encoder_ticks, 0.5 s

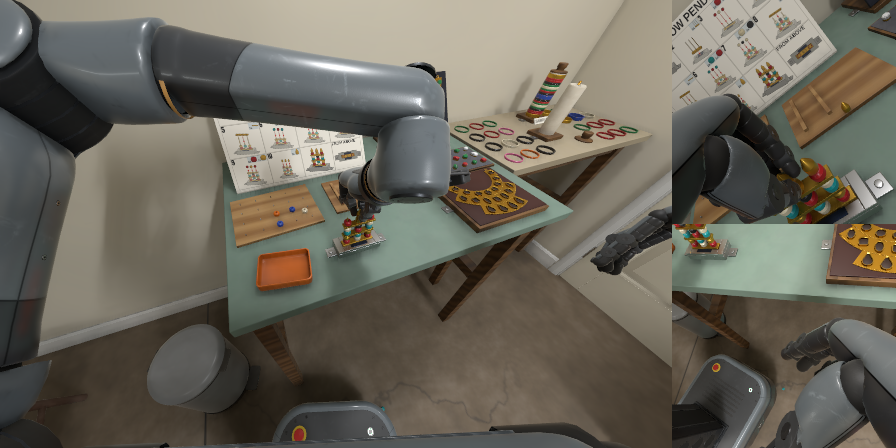R joints -51 79 75 112 134 -111 22, 264 -434 1015, -60 47 -65, 79 25 -56, 96, tips 17 -13 122, 29 106 123, 6 107 125, -18 107 121. L joints 114 37 -82 104 -104 95 -72, 457 -66 959, 11 3 -99, -94 -32 -11, 2, tips 16 -37 123, 24 -55 125, 6 -56 124, -14 -43 57. Torso joints 510. Base. Head -2 46. Camera 129 -3 1266, 69 -3 -72, -4 -100 0
1470,2951,2904,3323,3570,789,2299,96,17,-13,122,29,106,123,6,107,125,-18,107,121,3350,2465,1110,3234,861,3130,1231,2,16,-37,123,24,-55,125,6,-56,124,-14,-43,57,510,0,0,2048,2024,2572

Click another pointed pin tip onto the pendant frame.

1470,2953,2903,3321,3570,790,2299,96,17,-13,122,29,106,124,6,107,125,-18,107,121,3347,2465,1108,3236,859,3126,1228,0,18,-53,118,23,-47,122,6,-48,120,-13,-43,57,510,0,0,2048,2024,2572
